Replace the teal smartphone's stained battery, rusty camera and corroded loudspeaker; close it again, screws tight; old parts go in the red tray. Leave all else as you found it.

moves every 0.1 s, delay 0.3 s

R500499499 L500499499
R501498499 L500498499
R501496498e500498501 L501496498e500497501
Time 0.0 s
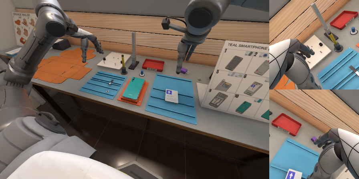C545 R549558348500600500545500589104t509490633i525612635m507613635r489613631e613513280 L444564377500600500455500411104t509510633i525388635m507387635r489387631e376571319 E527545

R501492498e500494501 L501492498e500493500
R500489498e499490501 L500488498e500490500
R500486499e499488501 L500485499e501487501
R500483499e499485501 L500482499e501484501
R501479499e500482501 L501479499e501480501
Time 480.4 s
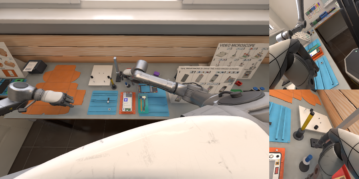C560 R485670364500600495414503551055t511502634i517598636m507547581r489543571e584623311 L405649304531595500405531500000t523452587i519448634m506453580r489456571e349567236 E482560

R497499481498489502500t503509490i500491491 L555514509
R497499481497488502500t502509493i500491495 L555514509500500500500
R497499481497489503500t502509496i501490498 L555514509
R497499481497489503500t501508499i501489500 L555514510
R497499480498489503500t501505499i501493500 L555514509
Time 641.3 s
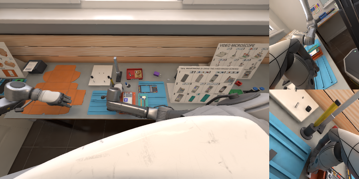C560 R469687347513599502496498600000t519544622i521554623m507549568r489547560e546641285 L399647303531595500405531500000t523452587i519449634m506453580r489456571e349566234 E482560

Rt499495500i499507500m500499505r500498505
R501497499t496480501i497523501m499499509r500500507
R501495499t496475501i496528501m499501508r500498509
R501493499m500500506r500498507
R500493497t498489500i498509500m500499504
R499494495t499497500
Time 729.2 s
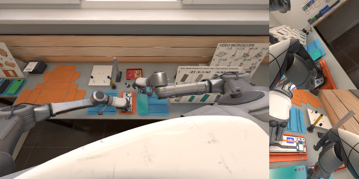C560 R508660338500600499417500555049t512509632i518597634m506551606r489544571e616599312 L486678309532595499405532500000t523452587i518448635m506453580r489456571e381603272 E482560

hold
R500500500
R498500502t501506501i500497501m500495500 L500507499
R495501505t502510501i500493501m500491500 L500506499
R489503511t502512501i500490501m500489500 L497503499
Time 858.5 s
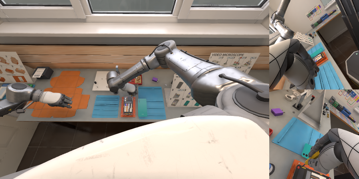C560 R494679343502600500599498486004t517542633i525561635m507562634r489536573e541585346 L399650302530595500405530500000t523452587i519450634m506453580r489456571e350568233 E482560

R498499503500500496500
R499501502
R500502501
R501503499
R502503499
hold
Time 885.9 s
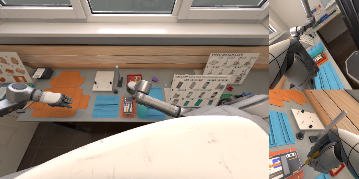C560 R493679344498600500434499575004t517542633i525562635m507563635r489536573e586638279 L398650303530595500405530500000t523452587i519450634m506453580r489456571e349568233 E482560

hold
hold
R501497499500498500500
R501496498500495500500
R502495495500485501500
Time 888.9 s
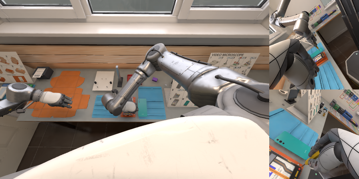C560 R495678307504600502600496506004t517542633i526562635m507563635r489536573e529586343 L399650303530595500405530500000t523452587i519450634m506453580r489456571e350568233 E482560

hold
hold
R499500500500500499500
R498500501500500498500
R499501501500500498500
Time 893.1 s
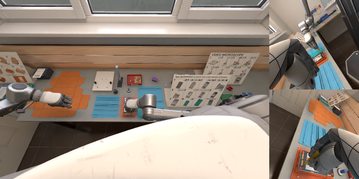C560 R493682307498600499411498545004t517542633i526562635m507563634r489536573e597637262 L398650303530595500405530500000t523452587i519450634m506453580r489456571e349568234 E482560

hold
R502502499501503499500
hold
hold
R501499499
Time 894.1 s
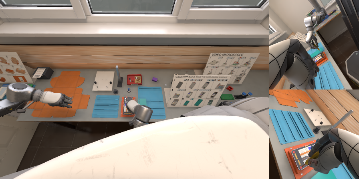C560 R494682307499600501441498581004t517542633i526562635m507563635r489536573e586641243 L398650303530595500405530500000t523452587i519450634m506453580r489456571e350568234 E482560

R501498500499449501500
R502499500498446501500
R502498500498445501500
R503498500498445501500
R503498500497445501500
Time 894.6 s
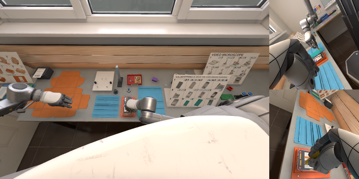C560 R494680307499600501406499534004t517542633i526562635m507563635r489536573e601633273 L398650303530595500405530500000t523452587i519450634m506453580r489456571e349568234 E482560

R502498501497445501500e461443588
R501498501498445500500
R501497500498445499500e441469552
R501497499498445499500
R500497498498444499500
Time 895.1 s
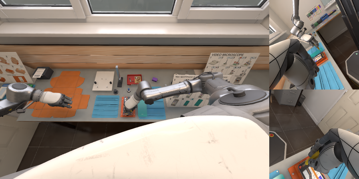C560 R494680307499600499426498432004t517542633i526562635m507563635r489536573e591601330 L398650303530595500405530500000t523452587i519450634m506453580r489456571e349568233 E482560

R500498498499444499500
R500498499499444499500
R501499499500445499500
R501499498500445499500
R501499498500444499500e444489502
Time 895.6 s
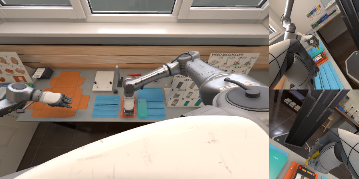C560 R495680307501600498507498400004t517542633i526562635m507563635r489536573e567594341 L398650302530595500405530500000t523452587i519450634m506453580r489456571e349568233 E482560

R501499499501445499500
R501499499501447499500
R501499498501451499500
R501499498501462499500
R501499499501475500500
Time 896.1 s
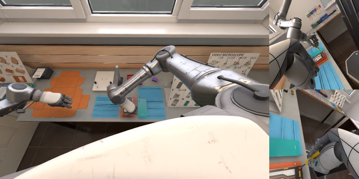C560 R495680307502600500587498451004t517542633i526562635m507563635r489536573e541590344 L399650303530595500405530500000t523452587i519450634m506453580r489456571e350568233 E482560

R501499500501487500500
R501499499
hold
hold
R499499500500500498500
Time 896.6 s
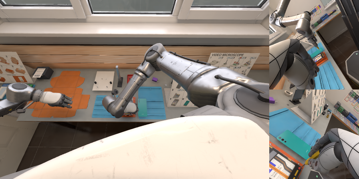C560 R495680307502600502600498508004t517542633i526562635m507563635r489536573e529587343 L399650303530595500405530500000t523452587i519450634m506453580r489456571e350568233 E482560

R497500501499500496500
R498501500
R500502500
R502503499
R502503499
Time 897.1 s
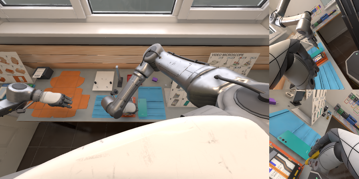C560 R494680307506600501599494508004t517542633i526562635m507563635r489536573e527587342 L399650303530595500405530500000t523452587i519450634m506453580r489456571e350568233 E482560

hold
hold
hold
R501500500
R501501500
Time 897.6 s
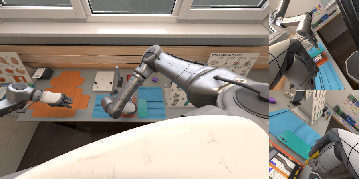C560 R494681307506600501599494508004t517542633i526562635m507563635r489536573e527588341 L399650303530595500405530500000t523452587i519450634m506453580r489456571e350568233 E482560

R501502500
R501503500
R501503500
hold
R501502499500506500500
R501501500500516500500
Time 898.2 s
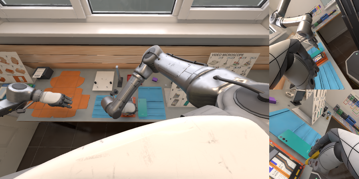C560 R494682307506600501599494508004t517542633i526562635m507563634r489536573e526588341 L399650303530595500405530500000t523452587i519450634m506453580r489456571e350568233 E482560

R502501500500529500500
R502501500500543501500
R502501500500551501500
R502501500500554500500
R502501500500554500500
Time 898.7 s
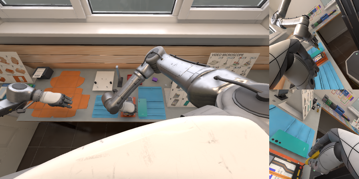C560 R494682307506600500598494479004t517542633i526562635m507563634r489536573e530590342 L399650303530595500405530500000t523452587i519450634m506453580r489456571e350568233 E482560

R502501500500554501500
R502501500500554501500
R502501500500554501500
R502501500500554501500
R503501500500554501500
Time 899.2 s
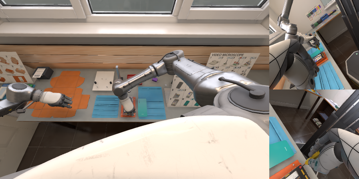C560 R494682307504600496539495408004t517542633i526562635m507562634r489536573e553595342 L399650303530595500405530500000t523452587i519450634m506453580r489456571e350568233 E482560

R503501500501553501500
R502501500501553501500
R502501499501551501500
R502502498501550501500
R502501498501550501500
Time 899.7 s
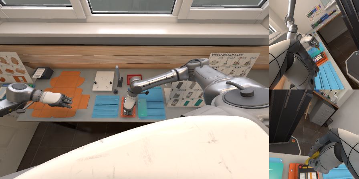C560 R494682307499600496439496421004t517542633i526562635m507562634r489536573e588601331 L398650303530595500405530500000t523452587i519450634m506453580r489456571e349568233 E482560

R501501498502552500500
R501502498502553500500
R501502498502554500500
R502502499502554499500
R502502499501555498500
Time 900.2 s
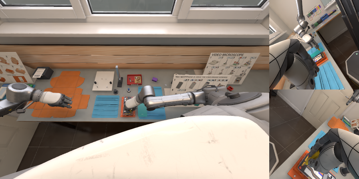C560 R493682307498600498401497490004t517542633i526562635m507562634r489536573e604617305 L398650303530595500405530500000t523452587i519450634m506453580r489456571e349568233 E482560

R502502499501549498500
R502502499502538499500
R502502499502525499500
R502502499501512499500
hold
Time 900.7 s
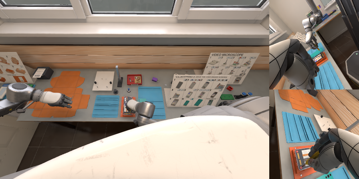C560 R494682308498600500435498576004t517542633i526562635m507563634r489536573e588640246 L398650303530595500405530500000t523452587i519450634m506453580r489456571e350569234 E482560

hold
hold
R501498499
R501497499500499500500
R501495499500492500500
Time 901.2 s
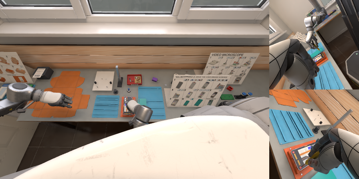C560 R494682308498600501443498582004t517542633i526562635m507563634r489536573e583641241 L398650303530595500405530500000t523452587i519450634m506453580r489456571e349569234 E482560

R502493499500483500500
R502494500500469500500
R502497500500456501500
R502499501499448501500
R502499501498446501500
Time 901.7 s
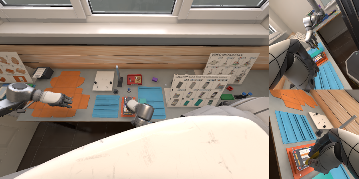C560 R494680308499600501425498566004t517542633i526562635m507563635r489536573e592639252 L398650303530595500405530500000t523452587i519450634m506453580r489456571e350568234 E482560

R502498500498445501500
R502498500498445501500
R503498500498445501500
R503498501498445500500e462443588
R502498501498445499500
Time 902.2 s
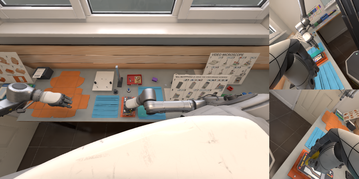C560 R494680307498600500403499476004t517542633i526562635m507563635r489536573e604617305 L398650303530595500405530500000t523452587i519450634m506453580r489456571e349568233 E482560

R501497500497444499500e441467553
R500497499498444499500
R500497498498444499500
R501498498499445499500
R501498499499445499500
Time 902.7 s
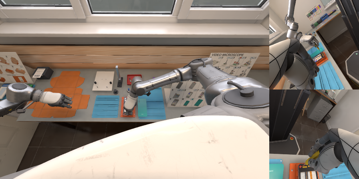C560 R495680307500600498468498405004t517542633i526562635m507563635r489536573e580597337 L398651302530595500405530500000t523452587i519450634m506453580r489456571e349568233 E482560

R501498499499444499500
R500498499500444499500
R500499499501444499500e443489503
R501499498501445499500
R501499498501447499500
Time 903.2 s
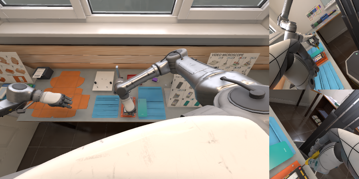C560 R495680307501600498554497416004t517542633i526562635m507563635r489536573e556593343 L398651302530595500405530500000t523452587i519450634m506453580r489456571e350568233 E482560

R502499499501450499500
R502499499501462499500
R501499499501475499500
R501499499500487500500
hold
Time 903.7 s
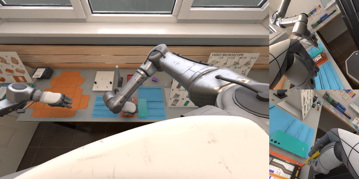C560 R496680307503600501600497498004t517542633i526562635m507563635r489536573e531588343 L399650303530595500405530500000t523452587i519450634m506453580r489456571e350568233 E482560

hold
R501499500
hold
hold
R499499500501500498500
R497500501501500497500
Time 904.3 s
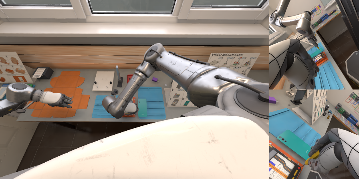C560 R495680307503600501600497509004t517542633i526562635m507563635r489536573e529587342 L399650303530595500405530500000t523452587i519450634m506453580r489456571e350568233 E482560

R498501501501500497500
R500502500
R501503499
R501503499
R501502500
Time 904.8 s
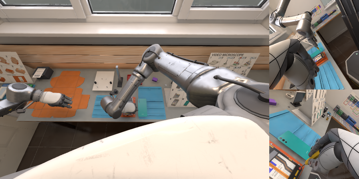C560 R495680307506600502599493509004t517542633i526562635m507563635r489536573e526587341 L399650303530595500405530500000t523452587i519450634m506453580r489456571e350568233 E482560

hold
hold
hold
R502499498
hold
hold
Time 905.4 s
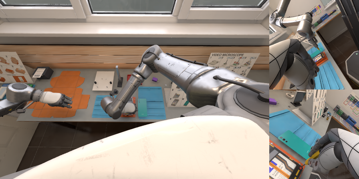C560 R494681307506600502599493509004t517542633i526562635m507563635r489536573e526588341 L399650303530595500405530500000t523452587i519450634m506453580r489456571e350568233 E482560

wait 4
R501500499
hold
R501501499
R501503499
hold
R501500500
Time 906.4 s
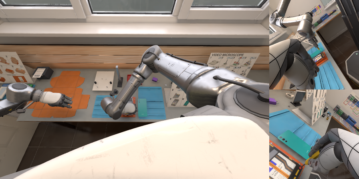C560 R494682307506600502599493509004t517542633i526562635m507563635r489536573e526588341 L399650303530595500405530500000t523452587i519450634m506453580r489456571e350568233 E482560

R501500500500506501500
R501500500500516501500
R501500500500530500500
R501501500500543500500
R502501500500551500500
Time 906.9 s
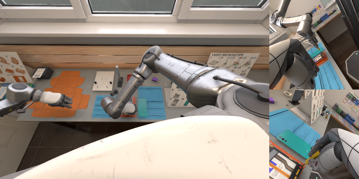C560 R494682307506600502600494499004t517542633i526562635m507563634r489536573e528589341 L399650303530595500405530500000t523452587i519450634m506453580r489456571e350568233 E482560

R502500500499553501500
R502501500499553501500
R502501500500554500500
R502501500500554500500
R502501500500554501500
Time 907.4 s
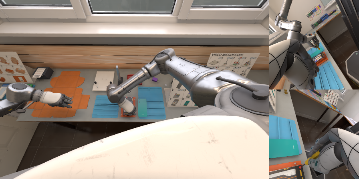C560 R494682307505600497564494423004t517542633i526562635m507562634r489536573e547594342 L399650303530595500405530500000t523452587i519450634m506453580r489456571e350568233 E482560

R503501500500554502500
R503501499501554501500
R503501499501553501500
R502502499501553501500
R502502499501551501500
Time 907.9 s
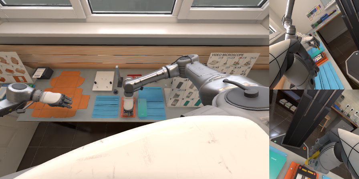C560 R494682307501600495473496404004t517542633i526562635m507563634r489536573e577599337 L398650303530595500405530500000t523452587i519450634m506453580r489456571e349568233 E482560

R502501498501549501500
R502501498501549501500
R501502498501551500500
R501502498502553500500
R501501498502554499500
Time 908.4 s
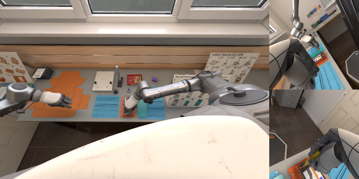C560 R494682307498600496407497462004t517542633i526562635m507563634r489536573e602611314 L398650303530595500405530500000t523452587i519450634m506453580r489456571e349568233 E482560

R502502498502554499500
R501502499502554499500
R502502499501549498500
R502502498501539498500
R502502499502525499500
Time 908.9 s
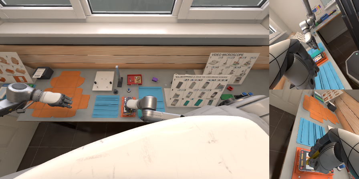C560 R493682308497600499416498554004t517542633i526562635m507563634r489536573e597636262 L398650303530595500405530500000t523452587i519450634m506453580r489456571e349568234 E482560

R502502499501511499500
hold
hold
hold
R501499499500500500500
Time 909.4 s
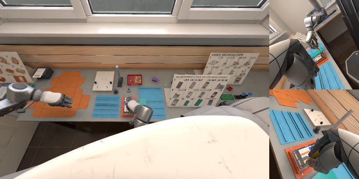C560 R494682308498600500442498582004t517542633i526562635m507563634r489536573e584641241 L398650303530595500405530500000t523452587i519450634m506453580r489456571e350569234 E482560

R501497498500499500500
R501495499500492500500
R501493499500483500500
R501494500500469500500
R501497500499456500500
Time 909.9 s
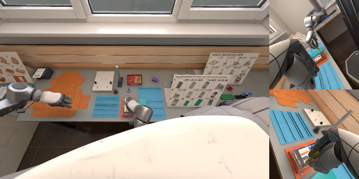C560 R494681307498600501439498579004t517542633i526562635m507563635r489536573e586641243 L398650303530595500405530500000t523452587i519450634m506453580r489456571e350568234 E482560

R502498501498449501500
R502499501498446501500
R502498500498445501500
R502498500497445500500
R502498500497445500500
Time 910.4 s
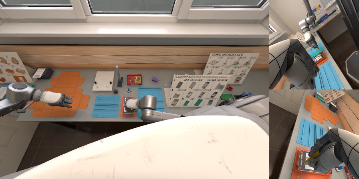C560 R493680307499600500401499515004t517542633i526562635m507563635r489536573e603629283 L398650303530595500405530500000t523452587i519450634m506453580r489456571e349568234 E482560

R502498500497445500500e461446585
R502497500498445500500
R501497500498444500500
R501498499498444499500
R500497499498444499500
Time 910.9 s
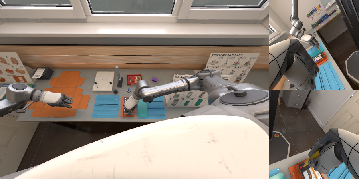C560 R494681306501600498426500433004t517542633i526562635m507562634r489536573e596606323 L398650303530595500405530500000t523452587i519450634m506453580r489456571e349568233 E482560

R500497499499444499500
R501498499499444499500
R501499498500445499500
R501499498500445499500
R501499499500444499500
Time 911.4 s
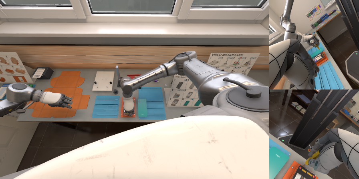C560 R495680306502600499527499404004t517542633i526562635m507562634r489536573e561594342 L398651302530595500405530500000t523452587i519450634m506453580r489456571e350568233 E482560

R501499499501445499500
R501499498501447499500
R501499498501450499500
R501498499501461500500
R501498500501475500500
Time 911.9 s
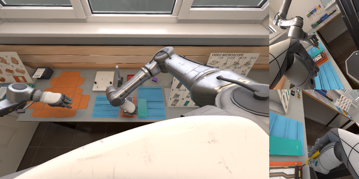C560 R495680306502600502595499468004t517542633i526562635m507562634r489536573e537590343 L399651303530595500405530500000t523452587i519450634m506453580r489456571e350568233 E482560

R501499500500488500500
hold
hold
R500500500501500497500
R498500500500500495500
